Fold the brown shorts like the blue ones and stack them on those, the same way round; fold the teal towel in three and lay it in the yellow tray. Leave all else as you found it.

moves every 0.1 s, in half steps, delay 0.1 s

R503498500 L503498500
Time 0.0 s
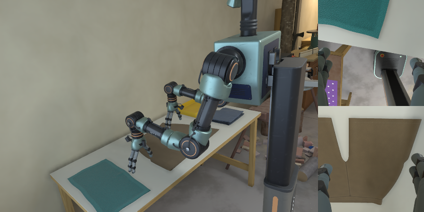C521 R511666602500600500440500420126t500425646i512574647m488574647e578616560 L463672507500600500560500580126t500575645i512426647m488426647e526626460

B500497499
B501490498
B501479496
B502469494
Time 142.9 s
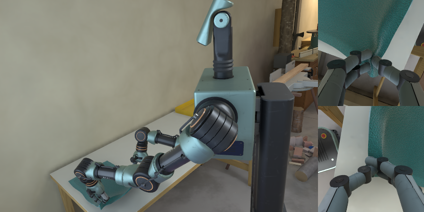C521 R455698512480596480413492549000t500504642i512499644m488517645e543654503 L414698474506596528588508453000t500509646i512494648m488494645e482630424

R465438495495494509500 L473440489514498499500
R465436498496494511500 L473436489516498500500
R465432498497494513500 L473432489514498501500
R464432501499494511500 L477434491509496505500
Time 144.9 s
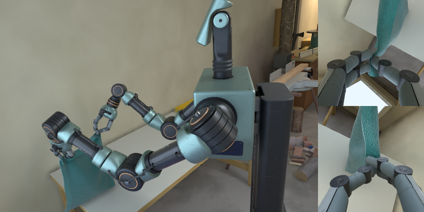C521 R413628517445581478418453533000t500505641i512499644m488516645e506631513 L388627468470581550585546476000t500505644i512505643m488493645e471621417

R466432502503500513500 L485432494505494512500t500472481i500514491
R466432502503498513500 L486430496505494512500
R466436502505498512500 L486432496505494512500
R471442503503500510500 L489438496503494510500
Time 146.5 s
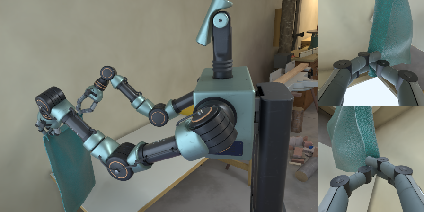C521 R397602518433572481426440530000t500505641i512499644m488516645e494613516 L380600467453572552578561486000t500505644i512508642m488493645e464611418

L504498499
hold
hold
hold
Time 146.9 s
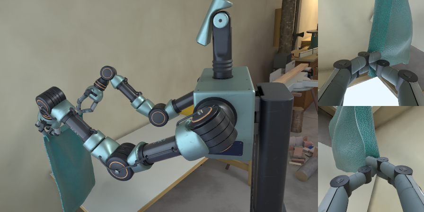C521 R397602518433572481426440530000t500505641i512499644m488516645e494613516 L380600466453572552578561486000t500505644i512508642m488493645e464611418

hold
hold
hold
hold
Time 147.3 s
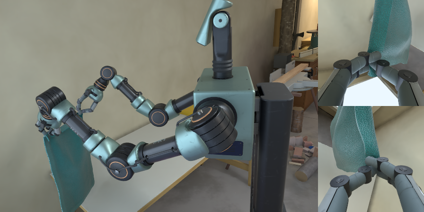C521 R397602518433572481426440530000t500505641i512499644m488516645e494613516 L380600467453572552578561486000t500505644i512508642m488493645e464611418

hold
hold
hold
hold
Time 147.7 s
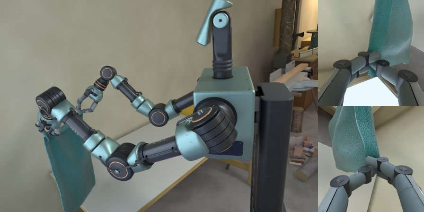C521 R397602518433572481426440530000t500505641i512499644m488516645e494613516 L380600467454572552578561486000t500505644i512508642m488493645e464611418

hold
hold
hold
hold
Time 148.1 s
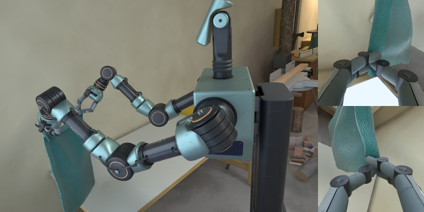C521 R397602518433572481426440530000t500505641i512499644m488516645e494613516 L380600467453572552578561486000t500505644i512508642m488493645e464611418

hold
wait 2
B500499499
B500494496
B499485490
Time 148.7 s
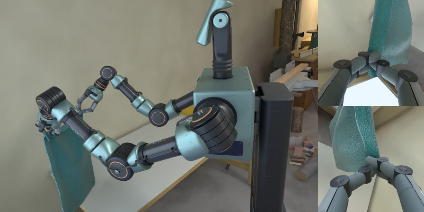C521 R398602519433572481426440530000t500505641i512499644m488516645e494613516 L380600467454572552578561486000t500505644i512508642m488493645e464611418

B499475482
B498465474
B498456468
L508496509 B497447462
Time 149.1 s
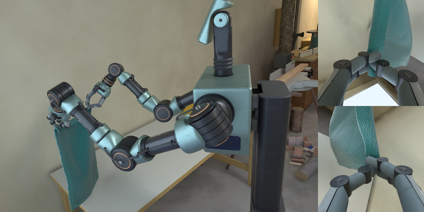C521 R406602539432572485428440534000t500505641i512499644m488516645e500613528 L386600488457572555577561481000t500505644i512508642m488493645e466611432

B496442458
B496438455
Rm500478490 B495434452
B495431449
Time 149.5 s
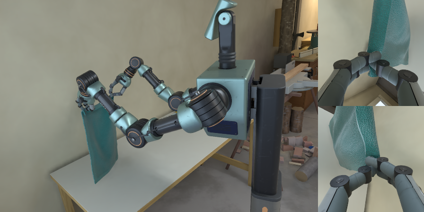C521 R428602583431572494433440543000t500505641i512499644m488516645e520614558 L402600535464572559574561471000t500505644i512508642m488493645e474611467

B494430448
B495431449
B495434452
B496438455
